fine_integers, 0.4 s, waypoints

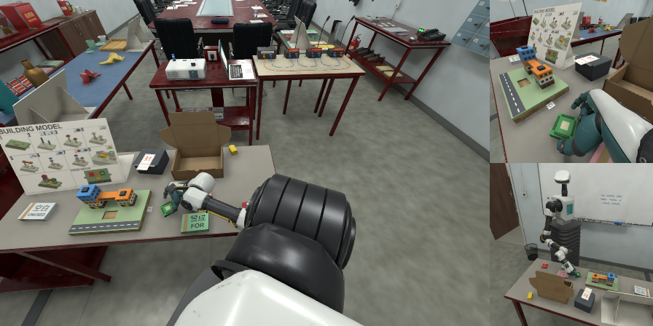R 477 -293 40, 30 52 -80, 87 -48 1, 45, tips 15 6 124, 15 88 125, 6 44 74, -10 40 66, -22 39 59. Base. Head -65 48. Camera 26 -73 729, 28 -60 -74, -90 -43 0
47695,-29299,4016,-23361,-13801,-7842,4533,1512,559,12410,1524,8811,12511,576,4372,7394,-971,4035,6612,-2155,3892,5933,0,0,0,-11259,8374

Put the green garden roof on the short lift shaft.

48047,-28487,1494,-23222,-13817,-7817,4529,1514,529,12409,1521,8815,12508,577,4377,7399,-972,4036,6620,-2137,3893,5941,13,4,-4,-11252,8374
